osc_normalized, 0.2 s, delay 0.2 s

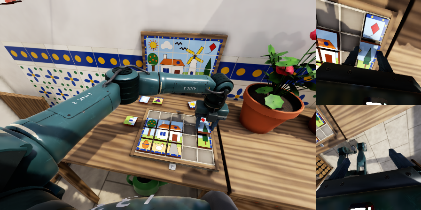R 303 -286 1081, 0 0 -100, 0 -100 0, 110. L 523 -16 850, 0 1 -100, 20 -98 -1, 51. Base. Head 22 41. Camera 108 31 1296, 70 28 -66, 37 -93 0

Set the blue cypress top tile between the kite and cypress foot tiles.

[0.000, 0.000, 0.000, 0.000, 0.000, 0.000, -1.00, 0.000, -0.001, -0.007, -0.006, -0.002, 0.000, 0.23, 0.000, 0.000, 0.000, 0.000, 0.000]
